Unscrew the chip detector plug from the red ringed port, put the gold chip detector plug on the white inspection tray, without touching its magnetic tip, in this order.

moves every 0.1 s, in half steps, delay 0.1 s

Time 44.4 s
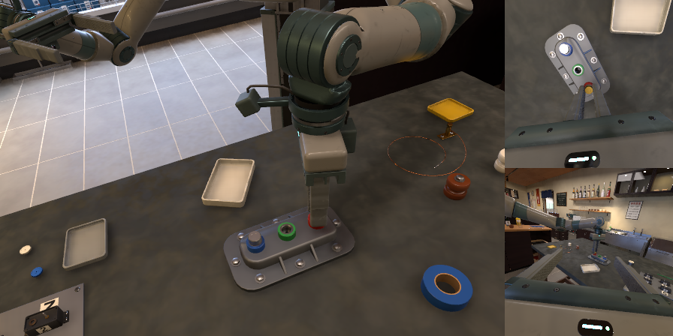C541 R412555419586507450450503414128e382593522 L514605339500600500479500598019e569555402

L500498502500358500500
L500498502500360500500
L500498502500360500500
R502498502 L502498502500358500500e474524507
L502498502500358500500
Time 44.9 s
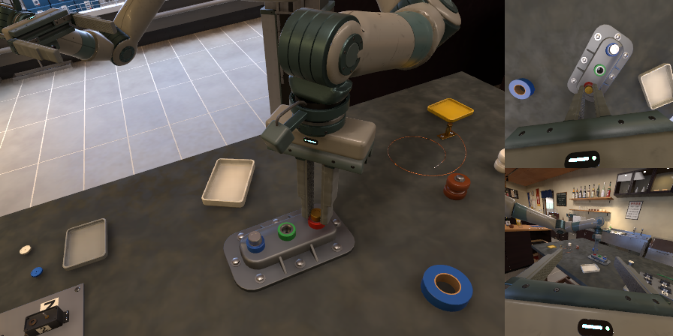C541 R412555419586507450450503414128e382593522 L514605339499600500409499542019e567558403

L502496502500358500500
L502498502500358500500
L502498502500358498500
L502498502500358500500e464520507
L502498502500358500500
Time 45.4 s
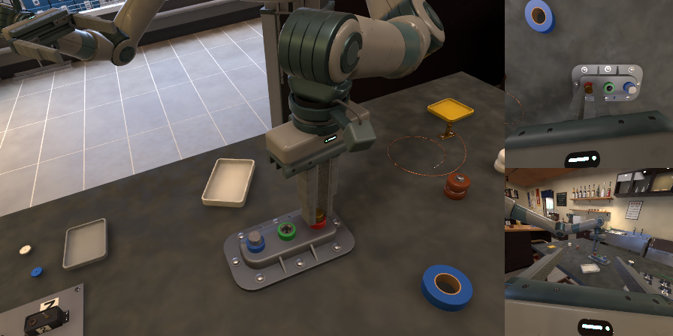C541 R412555419586507450450503414128e382593522 L514605339500600500424500435019e561564405

L501498504500358500500
L501498504500358500500
L501498504500360500500e477506501
L502498502502368500500e486498499
L502498502502406500500
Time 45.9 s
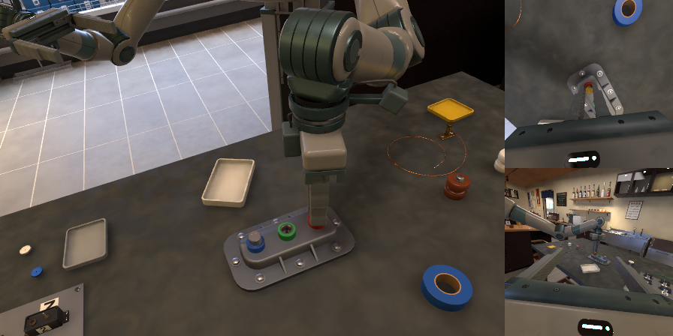C541 R412555419586507450450503414128e382593522 L514605339500600499509499400019e557568407

L502498502500450500500
hold
L502498502500496500500
hold
hold
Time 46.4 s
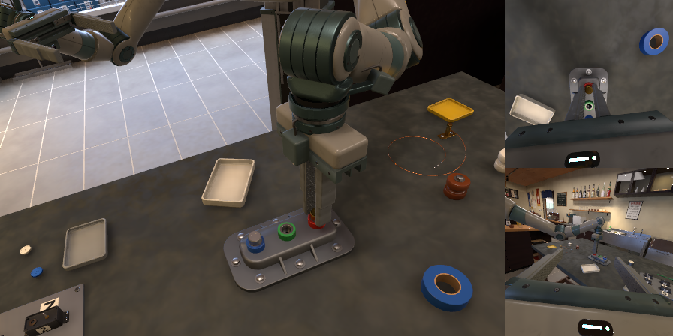C541 R412555420586507450450503414128e382593522 L514605339500600500548500412019e556568407

L502496502500544500510e530468486
L500496502500590500500e556440475
L502496502500624500500e572418470
L503498505500632500500e556426475
L503500505502634500500
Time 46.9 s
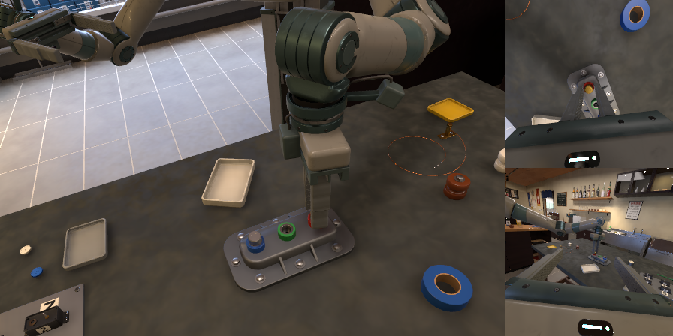C541 R413555419586507450450503414128e382593522 L514605339501600499491499400029e567558403

L501498504502636500500
L502498502502636502500
L500498502500636502500
L502496502500634502500
L502496502500634502500
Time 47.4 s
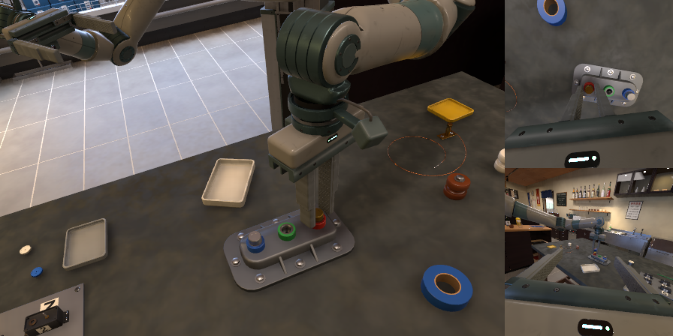C541 R413555419586507450450503414128e382593522 L514605339500600500411500454029e570552402

L502496502500634500500
L500498502500636500500
L500498502500636500500
L502498502500636500500
L502496502500634502500
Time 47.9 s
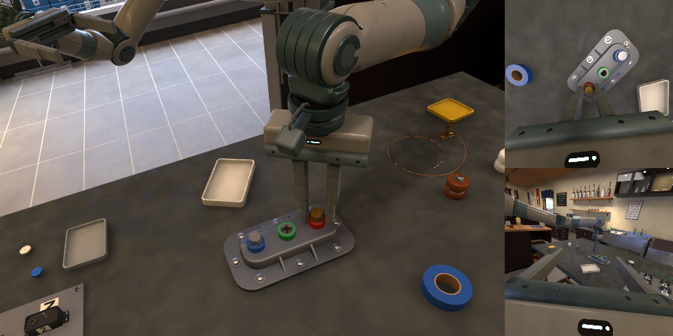C541 R413555419586507450450503414128e382593522 L514605339500600500409500541029e572549401

L502496502500634502500
L501498504500636500500
L500498502500636500500
L500498502500636500500
L500498502500634500500
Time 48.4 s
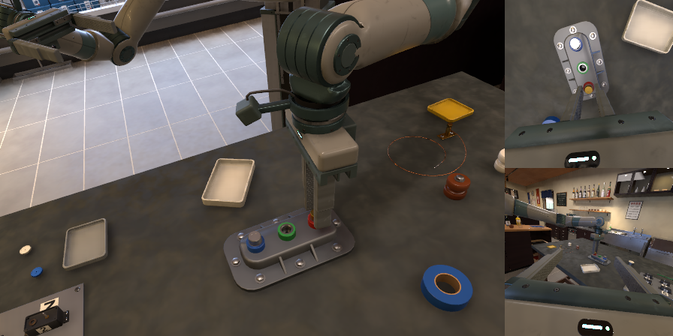C541 R413555419586507450450503414128e382593522 L514605339500600500486500599029e573545400

L501498504500634500500e496496499
L502496502500636500500
L502496502500636500500
L500496502500636500500
L500498502500634500500
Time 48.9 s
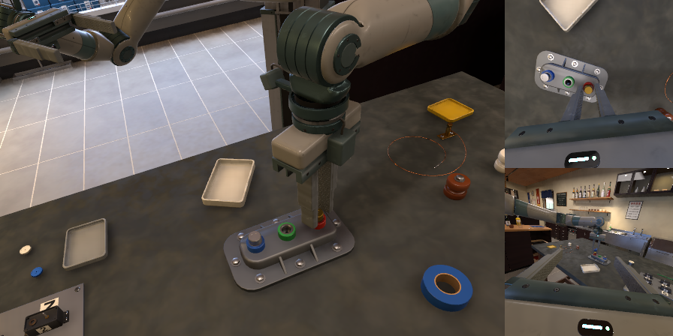C541 R413555419586507450450503414128e382593522 L514605339500600500582500557029e574543400

L502498502500634500500
L502498502500634500500
L502498502500620500471
L500496502500546500500
L502498502500458500500
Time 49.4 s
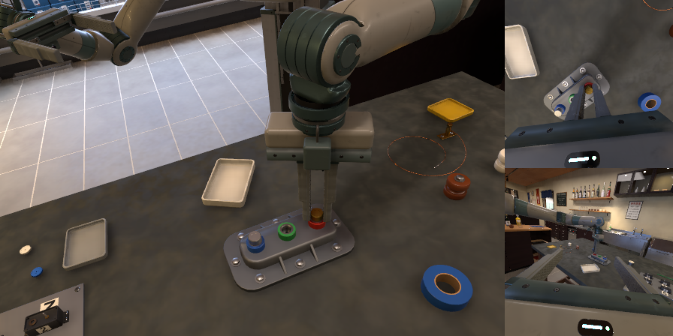C541 R413555419586507450450503414128e382593522 L514605339500600500597500477019e574541400

L502498502500392500500
L502496502500366500500
L502496502500360500500
L502496502500360500500
L502496502500358500500e485518501
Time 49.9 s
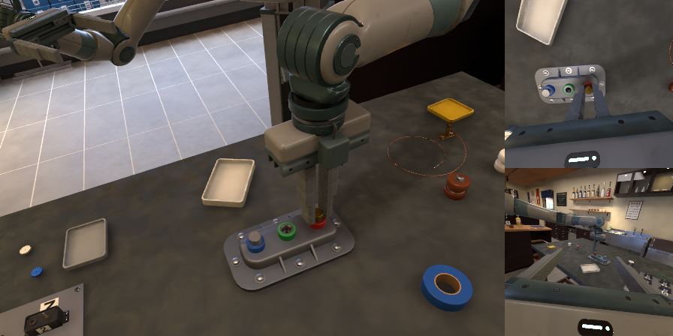C541 R412555419586507450450503414128e382593522 L514605339500600500580500560019e574542400

L502496502500358500500
L502496502500358500500
L502496502500360500500
L503496503500360500500
L503496503500360500500
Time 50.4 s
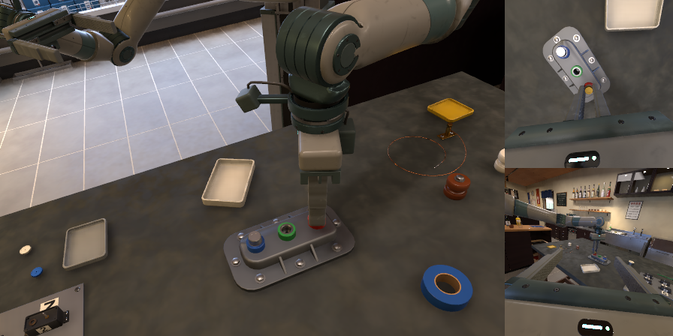C541 R412555419586507450450503414128e382593522 L514605339500600500498500600019e573545400

L503496503500358500500
L503494505500358500500
L501494504500358500500
L501494504500360500500
L501494504500360500500
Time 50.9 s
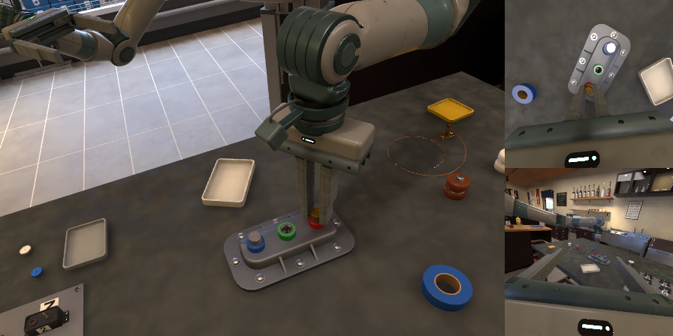C541 R412555419586507450450503414128e381593522 L514605338500600500413500549019e573548401

L501494504500360500500e483520504
L501494504500358500500
L501494504500358500500
L501494504500358500500
L501494504500360500500
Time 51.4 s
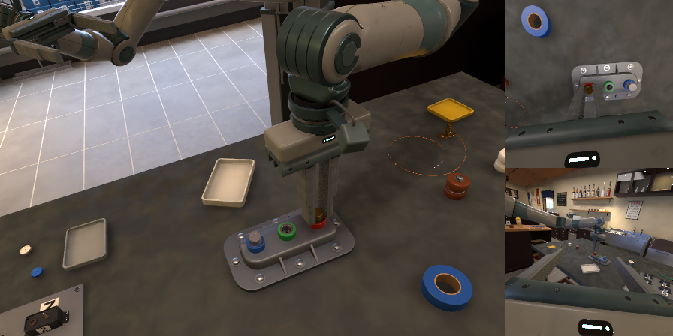C541 R413555419586507450450503414128e382593522 L514605339500600500420500440019e570552402

L501494504500360502500
L501492504500360500500
L501492504500358500500
L501492504500364500500
L501492504500390500500
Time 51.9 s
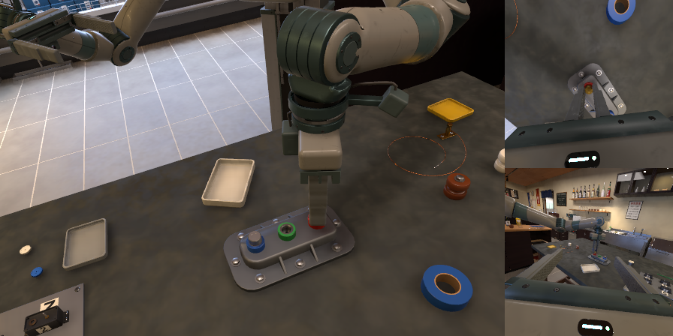C541 R412555419586507450450503414128e381593522 L514605339500600500510500401019e569556402

L501492504500420500500
L502492502500440500500
L502492502500450500500e481508502
L500492502500452500500e472516504
L500492502500456500500e461530510
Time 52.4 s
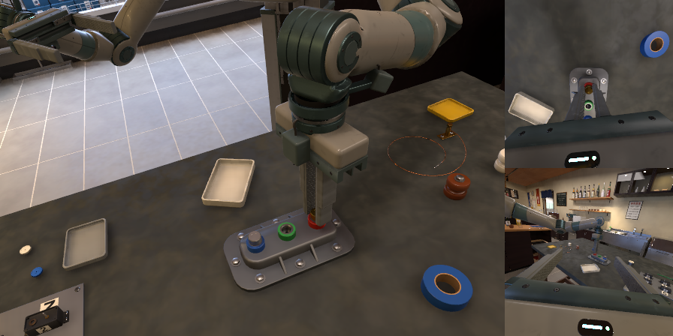C541 R412555419586507450450503414128e382593522 L514605339500600500554500416019e567558403

L500492502500470500500e461528510
hold
hold
L502492502
hold
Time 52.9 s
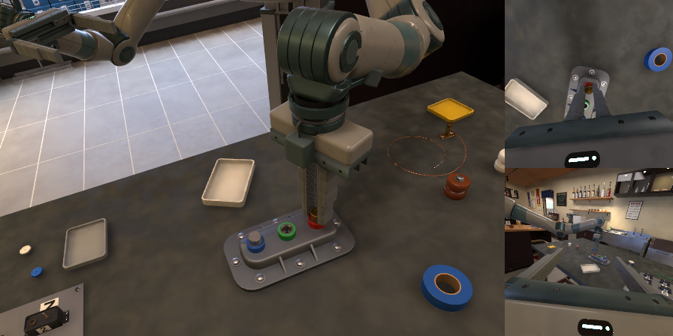C541 R413555419586507450450503414128e382593522 L514605339500600500567500426019e562563405

L502492502500500500510
L502492502500528500500
L502492502500570500500
L499500504500608500500
L502502502500626500500e525464489
L500500502500632502500e532454486
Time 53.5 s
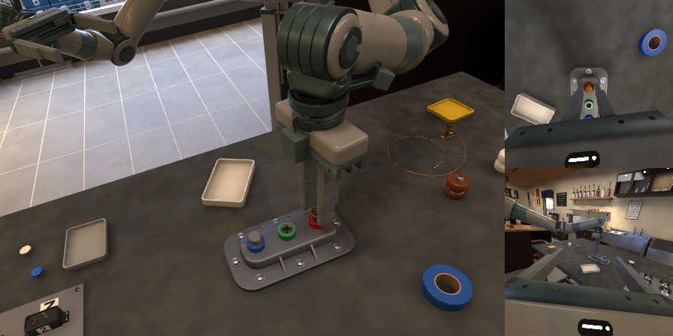C541 R412555420586507450450503414128e382593522 L514604339500600500540500409029e564561404

L502498502500632502500
L501498504500634502500
L501498504500634500500
L502498502500634500500
L502498502500632500500
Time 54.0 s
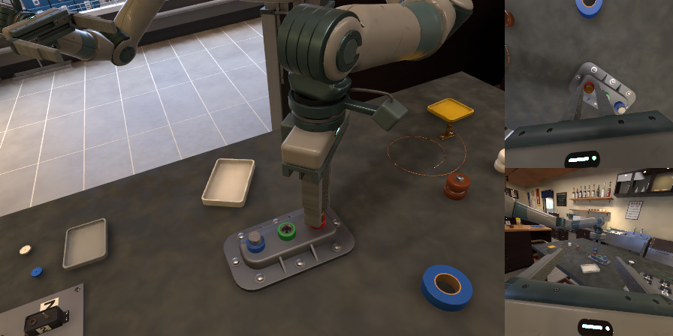C541 R413555419586507450450503414128e381593522 L514604339500600500438500422029e570552402

L502498502500632500500
L500498502500634502500
L499498504500634500500
L502498502500634500500
L502498502500634500500
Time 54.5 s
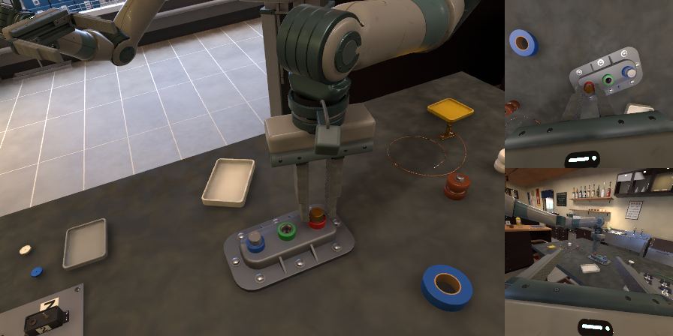C541 R413555419586507450450503414128e381593522 L514605339500600500400500508029e572549401

L502496502500634502500
L502498502500634502500
L500498502500632500500
L500498502500632500500
L500498502500634500500
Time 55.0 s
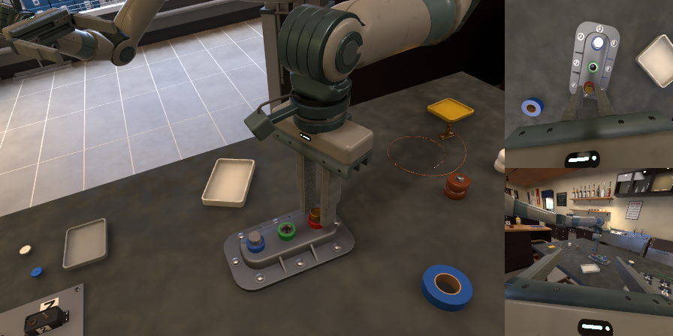C541 R413555419586507450450503414128e381593522 L514605339500600500452500588029e573545400

L502498502500634500500
L501498504500634500500
L502498502500634500500
L500498502500634500500
L500498502500632500500
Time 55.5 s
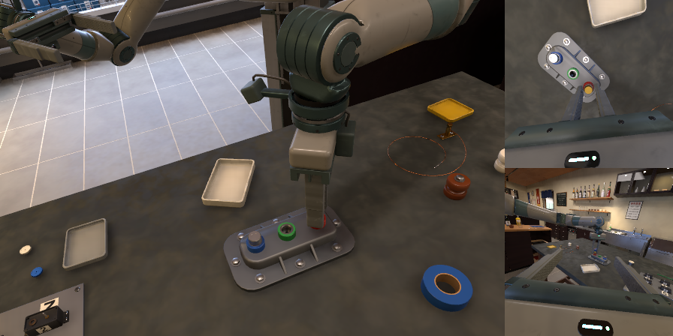C541 R413555419586507450450503414128e381593522 L514605339500600500547500588029e574543400

L502498502500632500500
L502498502500634500500
L502498502500634500500
L500498502500634500500
L502498502500632500471
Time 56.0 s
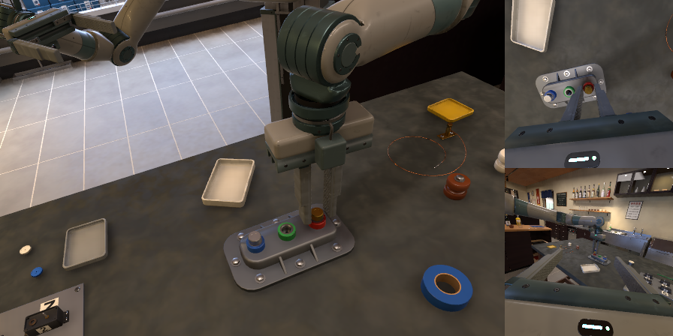C541 R413555419586507450450503414128e381593522 L514605339500600500600500509029e574541400

L499498504500578500500
L502498502500490500500
L502496502500412500500e489514502
L502496502500372500500
L502496502500362500500
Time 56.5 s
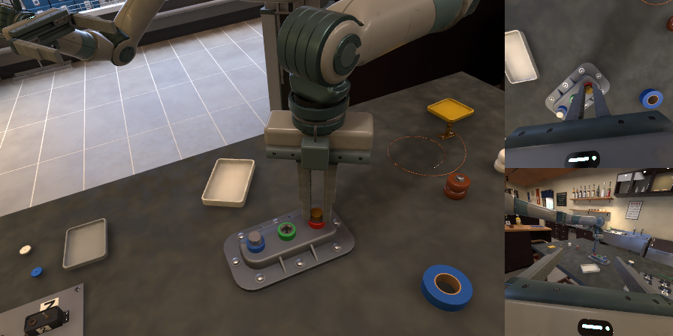C541 R412555419586507450450503414128e382593522 L514605339500600500600500495019e574541400

L502496502500360500500
L502496502500360500500
L502496502500358500500
L502496502500358500500
L502496502500358500500
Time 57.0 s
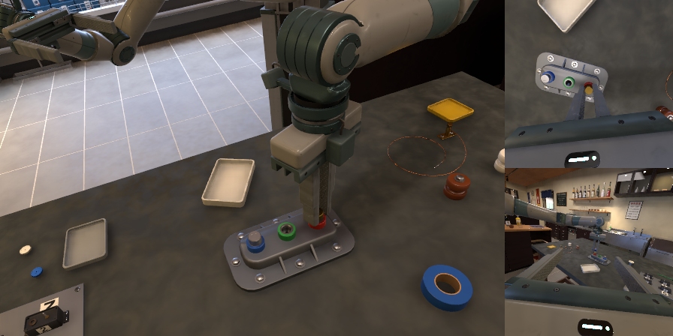C541 R412555419586507450450503414128e382593522 L514605339500600500555500584019e574544400

L502496502500360500500
L502496502500360500500
L501496504500360500500
L501494504500358500500
L501494504500358500500e487518503
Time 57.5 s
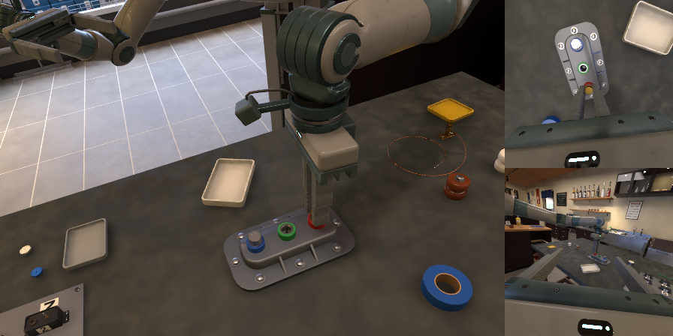C541 R412555419586507450450503414128e382593522 L514605339500600500455500589019e573546400

L501494504500358500500
L501494504500360500500
L501494504500360500500
L501494504500360500500
L501494504500358500500
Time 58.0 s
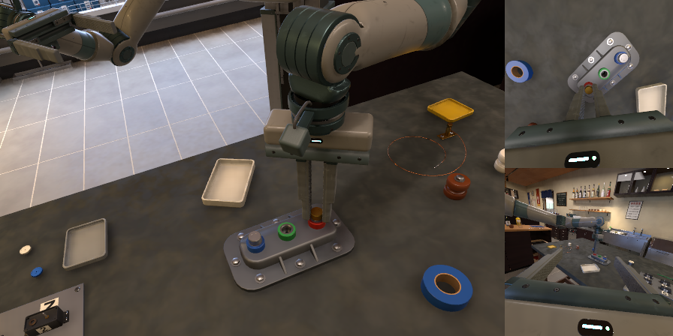C541 R413555419586507450450503414128e381593522 L514605339500600500400500507019e572549401

L501494504500358500500
L501494504500358500500
L501492504500360500500
L501492504500360500500e479520504
L501492504500360500500
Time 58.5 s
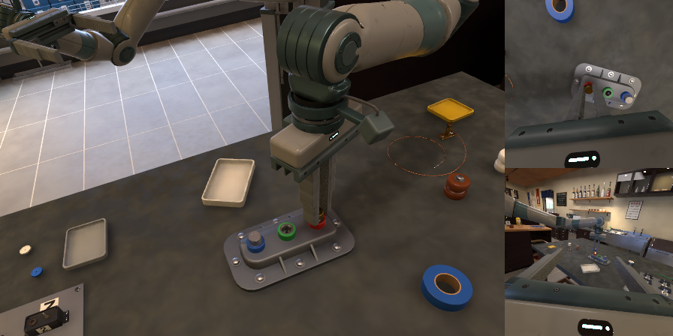C541 R412555419586507450450503414128e381593522 L514605339500600500444500417019e570553402

L501492504500358500500
L501492504500358500500
L502492502500360500500
L502492502500388500500
L502492502500432500500
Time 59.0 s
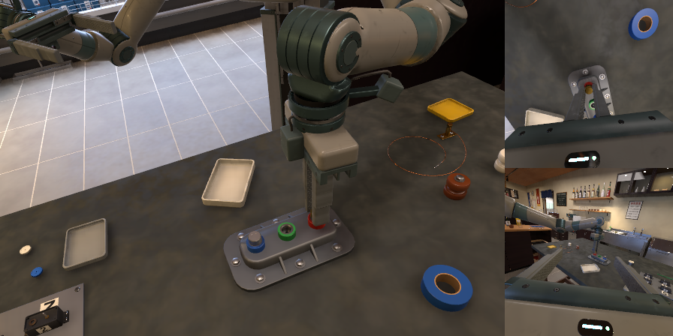C541 R413555419586507450450503414128e381593522 L514605339500600500543500410019e567557403

hold
hold
hold
L502492502500508500511
L502492502500544500500
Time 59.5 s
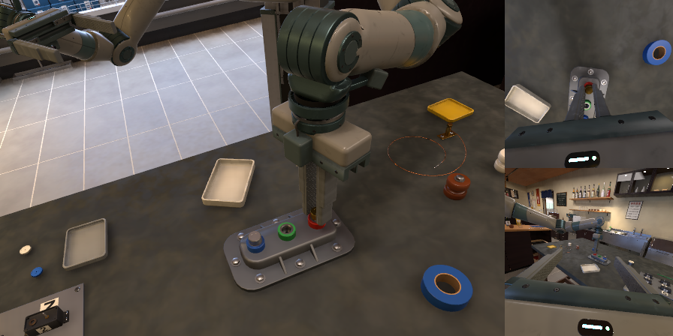C541 R412555419586507450450503414128e381593522 L514605339500600500560500420019e567557403

L501492504500586500500
L501500504500618500500
L500500502500630500500
L500500502500634500500
L500498502500634500500
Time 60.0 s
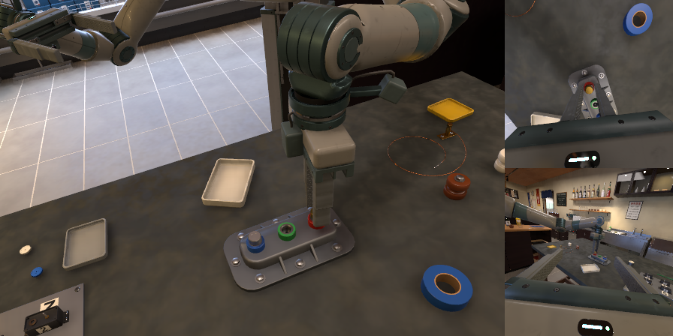C541 R413555419586507450450503414128e382593522 L514604339500600500506500400030e569554402

L502498502500634502500
L502498502500632502500
L502498502500632502500
L500498502498632500500
L499498504498634500500e498492498
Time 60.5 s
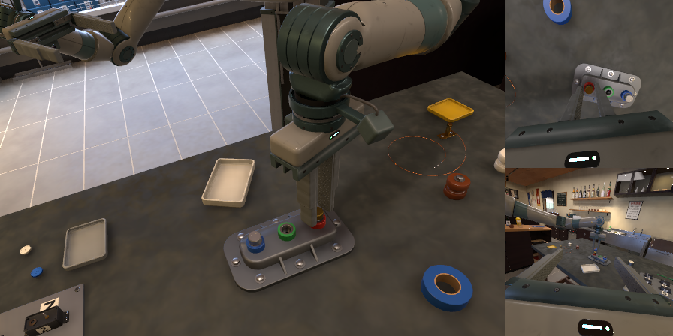C541 R413555419586507450450503414128e382593522 L514604339500600500420500440030e571550401

L499498504500634500500
L502498502500634500500
L502498502500632500500
L502498502500632500500
L502498502500632500500
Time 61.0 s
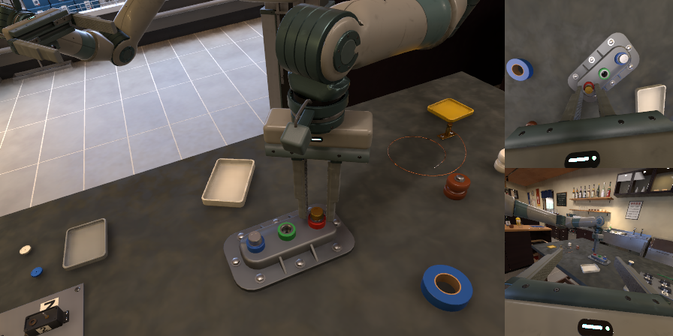C541 R413555419586507450450503414128e381593522 L514604339500600500410500543030e572547401

L502498502500634500500
L502498502500634500500
L500498502500634500500
L500498502500632500500
L500498502500632500500
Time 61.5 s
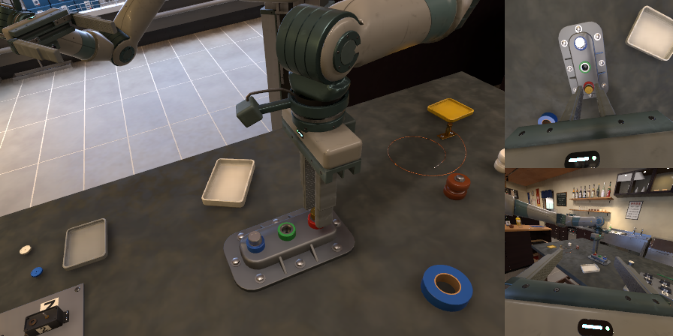C541 R413555419586507450450503414128e381593522 L514605339500600500486501599030e574544400

L502498502500632500500
L502498502500634500500
L501498504500634500500
L502498502500634500500
L502498502500632500500
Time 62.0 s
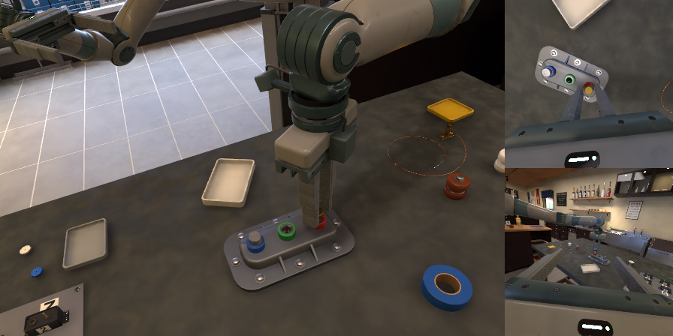C541 R413555419586507450450503414128e381593522 L514605339500600499575501566030e575542400

L500498502500632500500
L500496502500632500500
L500498502500634500500
L502498502500618500471
L502498502500544500500
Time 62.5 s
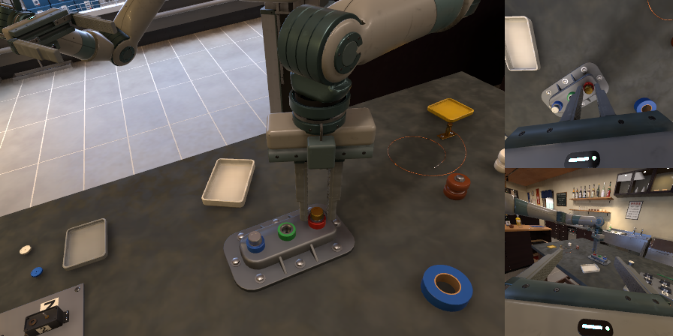C541 R413555419586507450450503414128e381593522 L514605339499600500599501484030e575540400

L502496502500456500500
L502496502500392500500e489516502
L502496502500366500500
L502496502500360500500
L502496502500358500500
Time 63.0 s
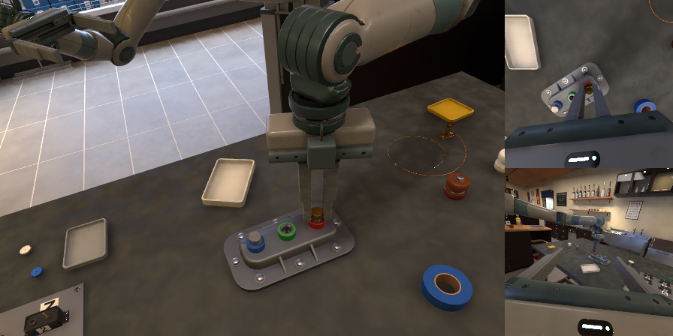C541 R412555419586507450450503414128e382593522 L514605339499600500599501517019e574542400

L502496502500358500500
L502496502500358500500
L502496502500360500500
L502496502500360500500
L502496502502360500500
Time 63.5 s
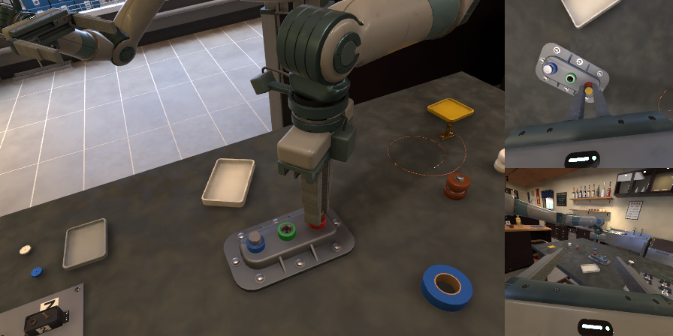C541 R412555419586507450450503414128e382593522 L514605339500600499535501594019e574544400

L503494503502358500500
L503494503500358500500
L503494503500358500500
L503494505500360500500
L501494504500360500500
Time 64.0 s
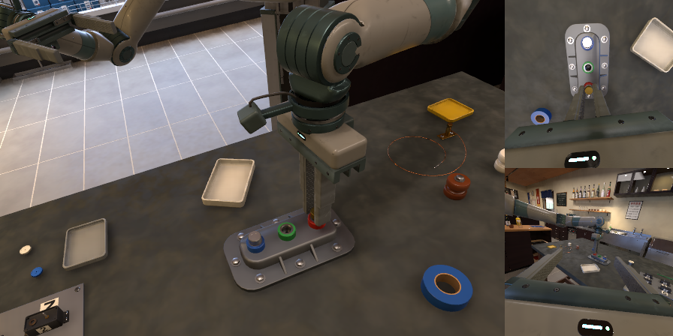C541 R412555419586507450450503414128e382593522 L514605339500600500445500584019e573546400

L501494504500360500500e480518500
L501494504500358500500
L501494504500358500500
L501494504500358500500
L501494504500360500500
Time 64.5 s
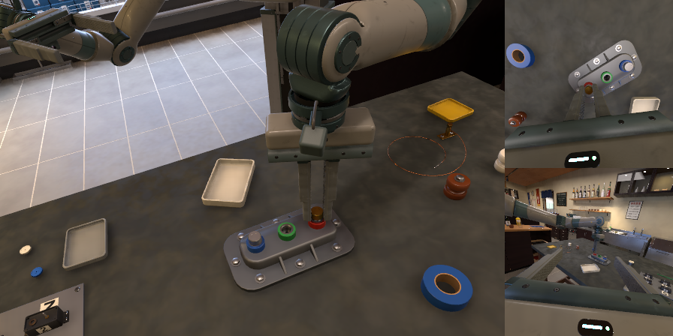C541 R413555419586507450450503414128e382593522 L514605338500600500400500495019e572549401

L501492504500360500500
L501492504500360500500
L501492504500358500500
L501492504500358500500
L501492504500358500500
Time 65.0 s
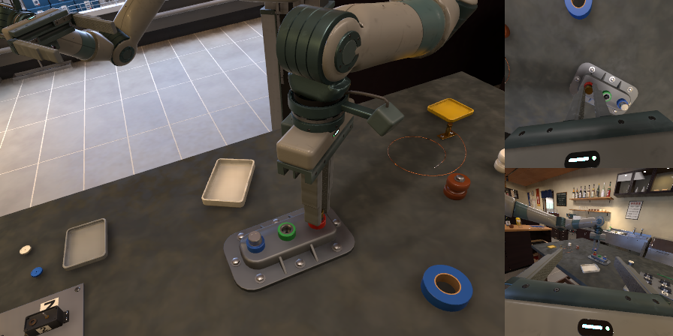C541 R412555419586507450450503414128e381593522 L514605339500600500464500407019e570553402

L501492504500360502500
L501492504500368502500e479520504
L501492504500406500500e479514504
L502492502500450500500
hold
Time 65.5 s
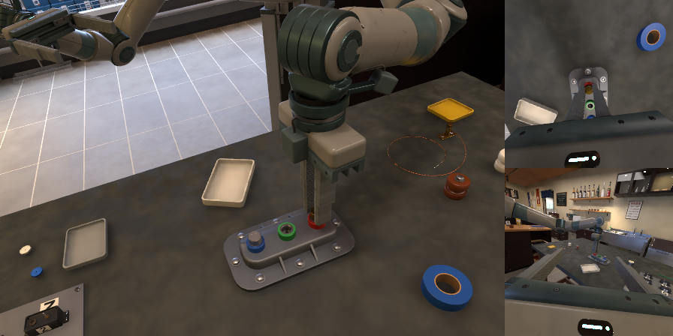C541 R413555419586507450450503414128e382593522 L514605339500600500551500414019e568557403

L502492502500496500500
hold
hold
L502492502500546500510
L502492502500592500500
